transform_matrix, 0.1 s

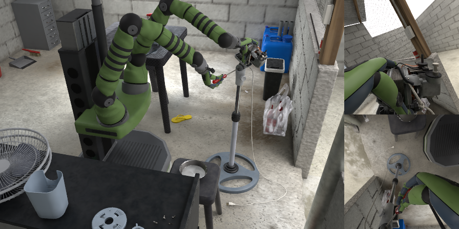R 608 120 860, 60 76 -26, -25 -13 -96, 8, tips 6 35 146, 21 46 139, 7 69 144. L 744 260 939, 29 38 -88, -45 -75 -48, 83, tips 15 8 144, 23 -95 143, 5 -86 143. Camera 787 -1491 1712, -23 79 -56, 96 26 -3
right matrix: 0.761 -0.253 0.597 0.608 -0.639 -0.132 0.758 0.120 -0.113 -0.958 -0.262 0.860; gripper: 0.008; thumb: 0.006 0.035 0.146; index: 0.021 0.046 0.139; middle: 0.007 0.069 0.144
left matrix: 0.842 -0.453 0.294 0.744 -0.538 -0.755 0.377 0.260 0.051 -0.475 -0.878 0.939; gripper: 0.083; thumb: 0.015 0.008 0.144; index: 0.023 -0.095 0.143; middle: 0.005 -0.086 0.143

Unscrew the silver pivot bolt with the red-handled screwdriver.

right matrix: 0.623 -0.619 0.479 0.610 -0.538 0.106 0.836 0.119 -0.568 -0.778 -0.266 0.855; gripper: 0.000; thumb: 0.010 0.060 0.142; index: 0.021 0.048 0.140; middle: 0.006 0.043 0.133
left matrix: 0.842 -0.453 0.292 0.743 -0.536 -0.756 0.375 0.259 0.051 -0.472 -0.880 0.943; gripper: 0.069; thumb: 0.017 -0.026 0.145; index: 0.022 -0.081 0.145; middle: 0.006 -0.067 0.137
